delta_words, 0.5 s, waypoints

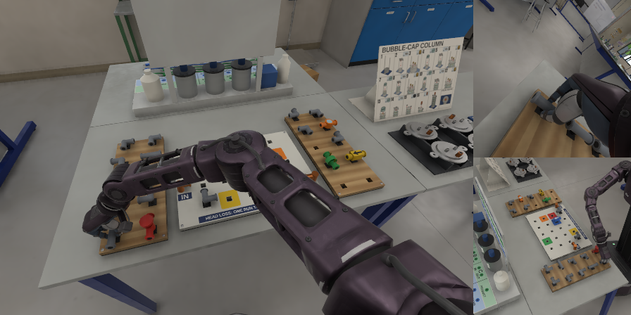R -325 540 227, 0 100 0, -97 0 -25, 8, tips 13 22 105, 13 49 107, 6 37 62, -8 34 55, -18 33 50. Base. Head -15 47. Camera 570, 0 74 68, 100 0 0

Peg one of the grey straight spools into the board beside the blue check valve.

R up 25 close 8t500503500i501495498m500500498r500500498l500500499 B500500500
